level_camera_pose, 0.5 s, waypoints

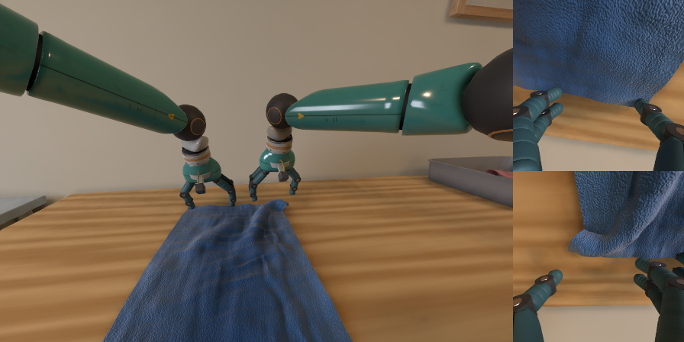R 49 213 481, -3 94 35, -99 2 -15, 96, tips 0 -57 146, 12 56 147, -12 55 147. L -127 235 461, 6 94 35, -99 10 -12, 95, tips 0 57 145, 12 -56 147, -12 -56 147. Base. Head -9 17. Camera 261, 0 30 95, 100 0 0
R512553370497594535401502485096t500500500i500500500m500500500 L468559365506594535401510488095t500500500i500500500m500500500 B500500500 E500500

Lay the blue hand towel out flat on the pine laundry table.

R518556371507593536402512488096 L468559365506594535401510488096
